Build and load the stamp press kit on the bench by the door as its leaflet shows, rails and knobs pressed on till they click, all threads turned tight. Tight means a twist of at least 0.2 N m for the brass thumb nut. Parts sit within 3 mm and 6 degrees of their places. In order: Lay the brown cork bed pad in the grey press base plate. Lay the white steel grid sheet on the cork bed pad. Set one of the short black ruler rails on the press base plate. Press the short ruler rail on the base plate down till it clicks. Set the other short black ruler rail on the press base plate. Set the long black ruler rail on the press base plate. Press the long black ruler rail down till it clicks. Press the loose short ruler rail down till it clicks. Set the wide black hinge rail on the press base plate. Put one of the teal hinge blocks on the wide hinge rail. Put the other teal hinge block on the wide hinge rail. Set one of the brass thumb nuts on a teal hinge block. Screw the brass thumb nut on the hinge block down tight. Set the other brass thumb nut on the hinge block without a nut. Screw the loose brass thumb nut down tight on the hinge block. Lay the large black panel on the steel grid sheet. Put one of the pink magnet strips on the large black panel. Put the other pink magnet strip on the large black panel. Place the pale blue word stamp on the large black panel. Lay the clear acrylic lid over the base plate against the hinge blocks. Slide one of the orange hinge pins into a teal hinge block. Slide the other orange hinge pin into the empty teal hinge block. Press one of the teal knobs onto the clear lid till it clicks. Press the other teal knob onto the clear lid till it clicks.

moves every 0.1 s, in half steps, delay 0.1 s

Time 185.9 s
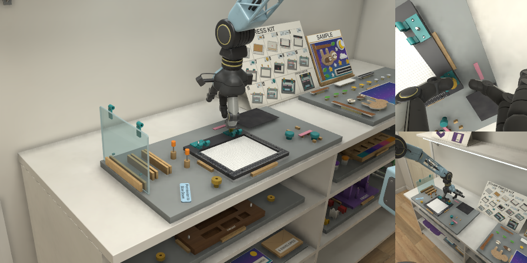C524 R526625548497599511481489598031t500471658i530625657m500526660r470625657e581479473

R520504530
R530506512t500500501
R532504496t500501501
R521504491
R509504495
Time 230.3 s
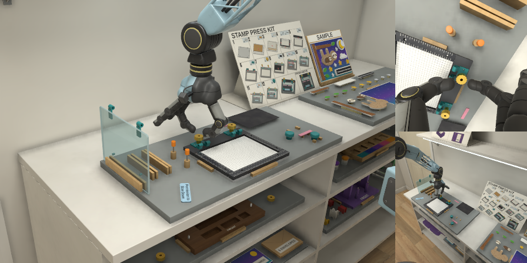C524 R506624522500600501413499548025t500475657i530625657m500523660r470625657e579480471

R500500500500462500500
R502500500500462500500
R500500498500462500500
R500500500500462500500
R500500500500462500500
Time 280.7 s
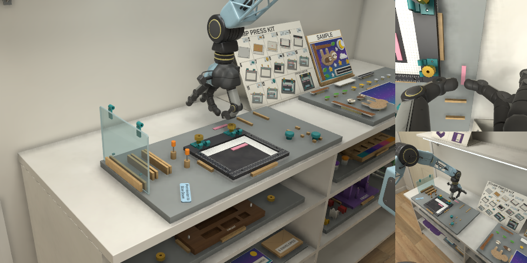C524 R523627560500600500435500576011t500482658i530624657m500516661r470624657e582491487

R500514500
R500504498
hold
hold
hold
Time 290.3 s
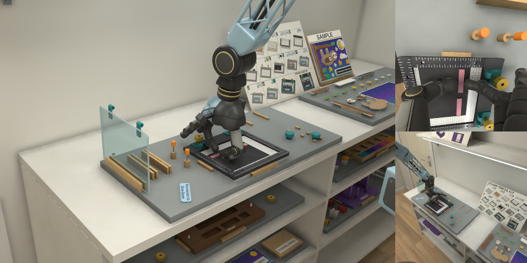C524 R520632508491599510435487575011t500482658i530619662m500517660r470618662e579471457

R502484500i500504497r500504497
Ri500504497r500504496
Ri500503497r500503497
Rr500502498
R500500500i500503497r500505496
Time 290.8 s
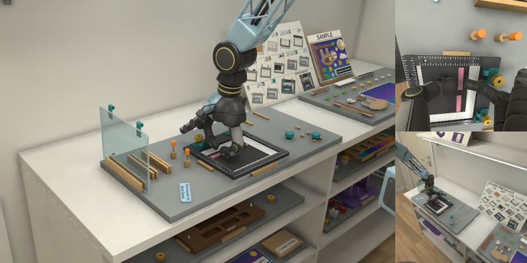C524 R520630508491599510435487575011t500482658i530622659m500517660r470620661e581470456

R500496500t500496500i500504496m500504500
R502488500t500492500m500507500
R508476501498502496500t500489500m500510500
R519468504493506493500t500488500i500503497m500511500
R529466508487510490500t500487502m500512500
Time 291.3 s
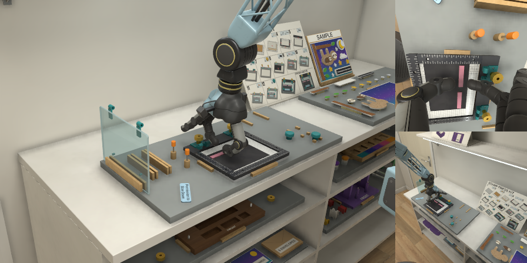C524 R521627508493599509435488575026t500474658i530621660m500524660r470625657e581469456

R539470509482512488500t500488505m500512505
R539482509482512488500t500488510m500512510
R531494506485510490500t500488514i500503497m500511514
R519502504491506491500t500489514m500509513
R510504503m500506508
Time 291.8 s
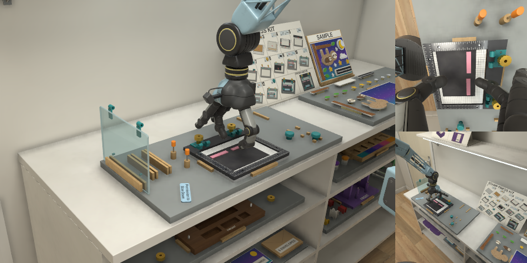C524 R529622509502600496442504582063t500456669i530620661m500543672r470625657e586467459

R504504499i500503497m500503504
R502504500t500499501
R500504502i500503497
R500504500i500506495
R500504500
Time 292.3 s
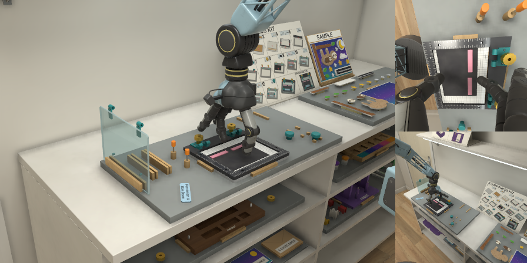C524 R530623510503600496443505582074t500450677i530618663m500547678r470625657e585468460

R500506500
R500508500
R500508500
R502508500
R502508500
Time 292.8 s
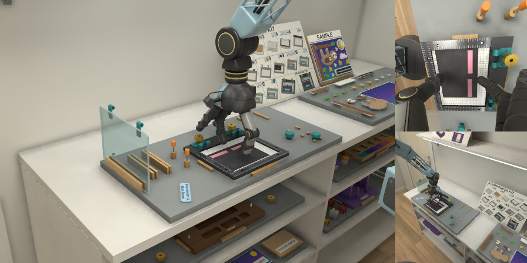C524 R530625510503600496443505582073t500451676i530624657m500547678r470625657e584469461

hold
R500502500
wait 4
R500502500
R502504498498502500500
R502506498
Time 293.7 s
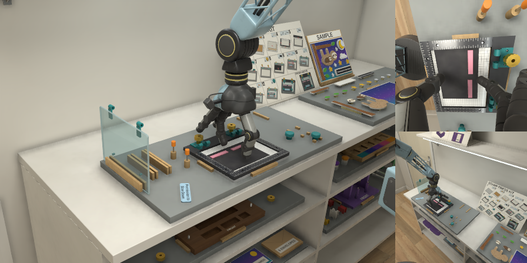C524 R530626510503600496443505582073t500451676i530624657m500547678r470625657e584470461

R502506498
R500506498
R500508498
R500508500
R500500500
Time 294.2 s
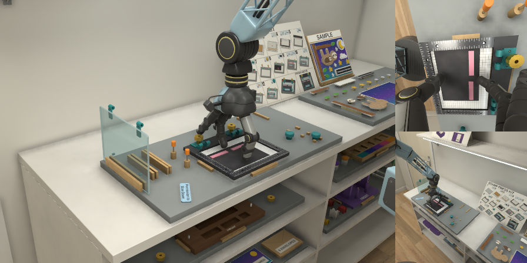C524 R530628509503600495443506582073t500451676i530624657m500547678r470625657e583471462

hold
hold
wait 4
R502500500
R502500502500500502500
R504500499
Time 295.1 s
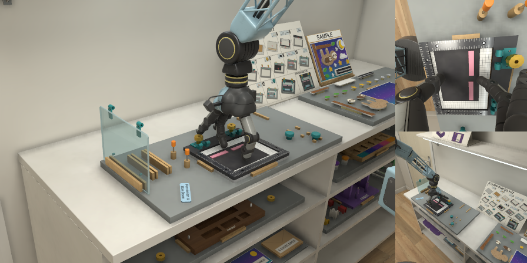C524 R530628509503600495443506582073t500451676i530624657m500547678r470625657e583471462

R504500498
R503500496
R503500496
R505500495m500499500
R505500493m500498500
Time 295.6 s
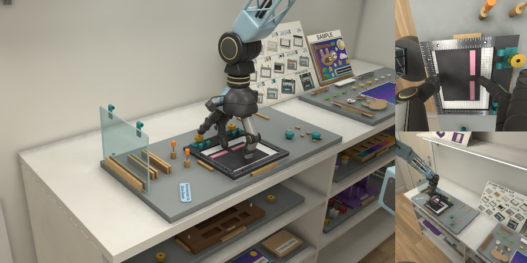C524 R531628509502600495443505582075t500451676i530624657m500549678r470625657e584470462

R505500493
R503500496m500498500
R505500495
R505500495m500498500
hold
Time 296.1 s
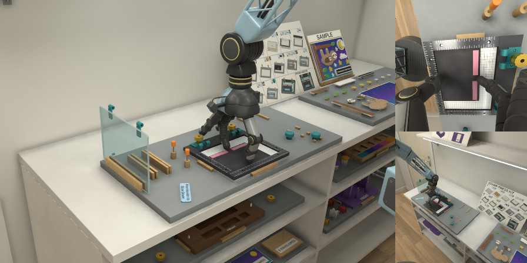C524 R532628507502600495443505582074t500451676i530624657m500548678r470625657e585469461

hold
Rm500496500
Rm500495500
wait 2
Rt500502497m500499500
R500500500t500506492
R498494502t500509487m500500499
R498484502t500511484
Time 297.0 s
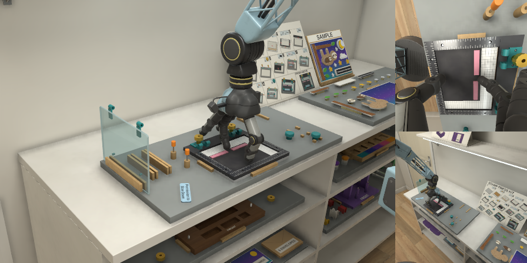C524 R532628507502600495443505582071t500455672i530624657m500549678r470625657e585469461

R498468498500498498500t500511488
R496454486500496498500
R495448460499492494500m500500501
R495454434499488492500
R493470402498482488500t500501500
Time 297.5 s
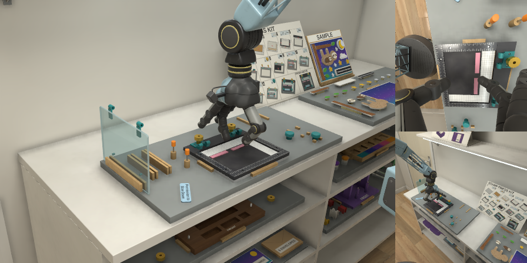C524 R532619504504600495441506581059t500467658i530624657m500549678r470625657e588465457

R491484382498478484500t500501500
R491496368498474482500t500502501
R491500366500474482500
R493508370500474482500
R491514380500478484500t500501500
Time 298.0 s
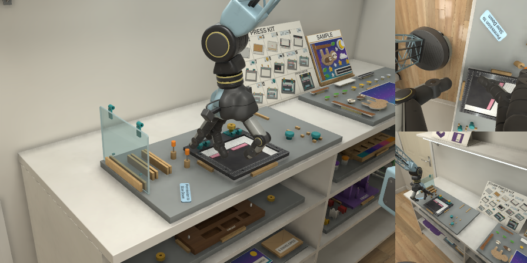C524 R530615475517599497428515568057t500469658i530624657m500549678r470625657e585460441

R492528404500482486500
R495536430501486490500
R499538460
R500532482t500497504m500498500r500499500
R502518498498500500500t500492507i500498502m500493499r500496503
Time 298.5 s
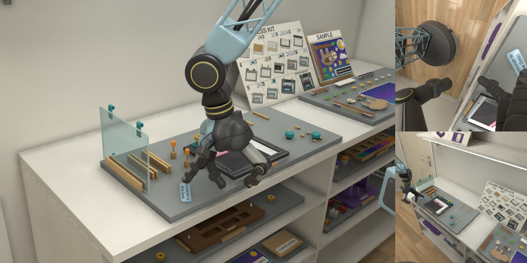C524 R528622453527596501421522557056t500470658i530624657m500549678r470625657e577464431

Rt500492503i500500499m500497499r500500499
Rt500498497m500495493r500501499
R500500500t500504495m500494489
Rt500507496m500491485
Rt500505498m500491488
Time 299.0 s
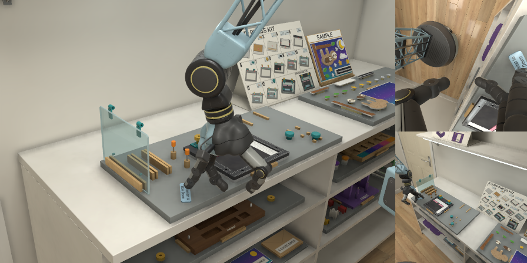C524 R528625453527596500421522557050t500465659i530620661m500539670r470624657e576465432

Rm500491493
Rt500494506m500490497
Rt500488509m500494499
Rm500494499
Rt500496503m500498499
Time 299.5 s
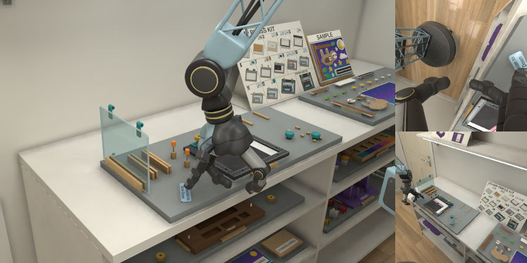C524 R528625453527596500421522557041t500462663i530619662m500527660r470624657e576465432

Rt500504495i500503498m500496498r500498503
Rt500503494i500504497m500499500r500499501
Rt500506494i500505495m500498501r500501500
Rt500507497m500499501r500501499
Rt500510498
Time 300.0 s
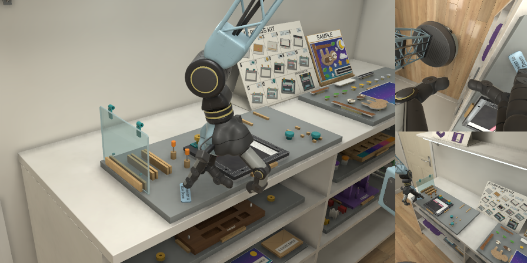C524 R528625453527596500421522557036t500464659i530621660m500524660r470624657e576465432

Rt500510499
Rt500506499
Rt500504500
R498506502t500499499m500498499
R496518502502500500500t500500499i500502498m500495498r500495504
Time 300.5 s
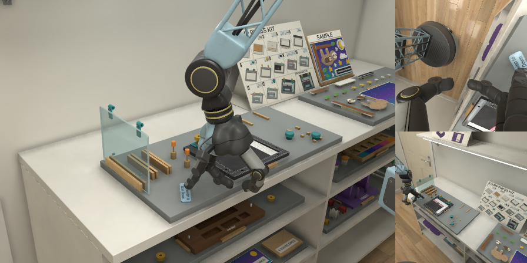C524 R528625453527596500421522557026t500474658i530619662m500523660r470624657e576465432

R497526504t500501500i500505495m500499500r500501500
R496522502t500502500i500505496m500498500r500499501
R502514502i500505496m500503501r500503498
R512508500t500501500i500504496r500501499
R522504499i500503497
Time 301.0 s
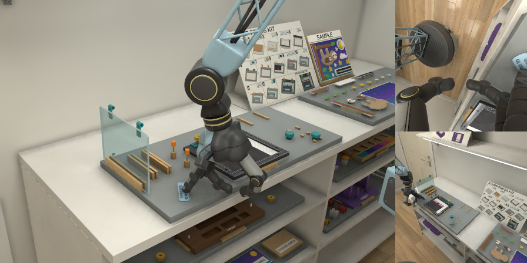C524 R528629454526596501421521557023t500475658i530623658m500521660r470624657e573468432

R532502500i500505495
R538502501i500504496
R542502501i500504496
R538500501
R536500499
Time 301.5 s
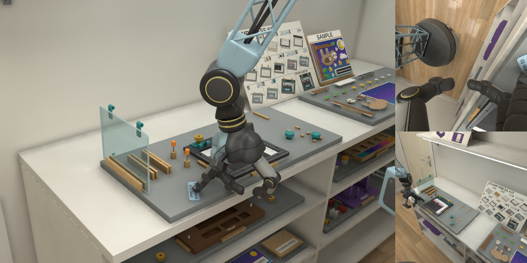C524 R536629454526596501421521557024t500475658i530626656m500523660r470624657e576465432

R528498500
R516496500
R504488499
R500482500i500501499
R500482500500500500500i500501499
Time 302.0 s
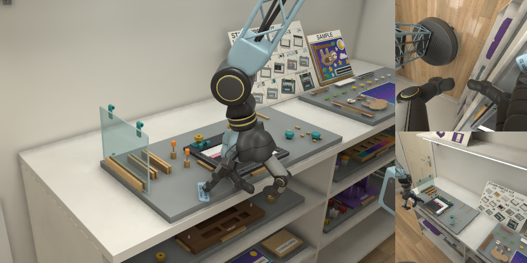C524 R541628454527596501421522557024t500475658i530626656m500523660r470624657e579463433

R502490500i500500499
hold
hold
R489500506501492504500i500504496
R473500512499480508500i500505496
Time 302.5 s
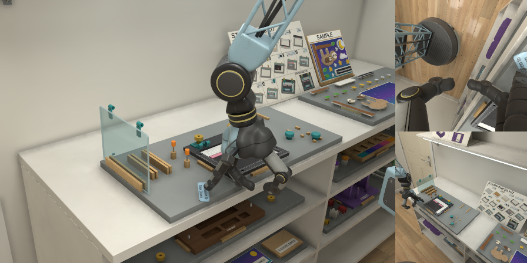C524 R541626454527596501421521557024t500475658i530621660m500523660r470624657e580462432

R450500521498464516500
R429500529497450523500
R410504538494438529500i500501499
R402512541492432529500
R412518540491438527500
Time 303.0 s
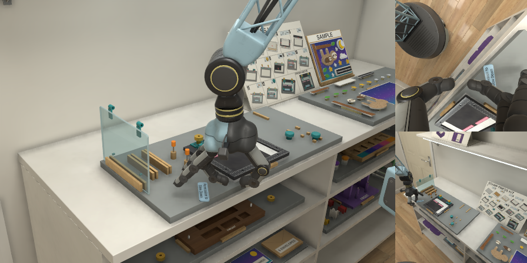C524 R524627460509599505403507521024t500475658i530625656m500523660r470625657e581462437

R431520529491450523500
R458518518494470515500
R479514511497484508500
R492508503499494504500
R498502500
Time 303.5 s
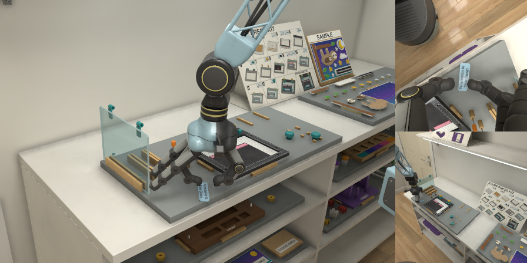C524 R511631466495600501401495490024t500475658i530625656m500523660r470625657e580468452

hold
hold
hold
hold
R500488500
R500472500
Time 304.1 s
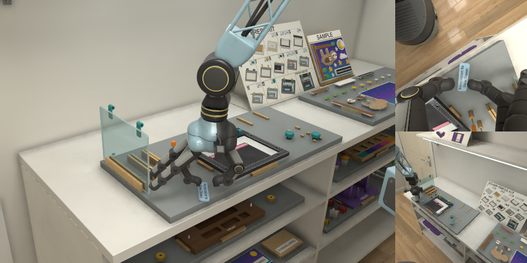C524 R511631466494600500401494489024t500475658i530625656m500523660r470625657e581468452

R500448500
R500428502
R498404502500502500500
R498390502
R496398502498502500500
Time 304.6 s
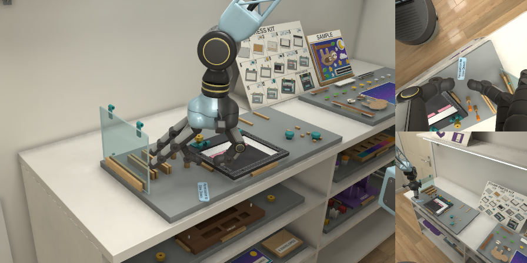C524 R511614466494600501401494490024t500475658i530625656m500523660r470625657e589461450

R497420504498504498500
R493450505
R492474503500504498500
R496496502
R498506502
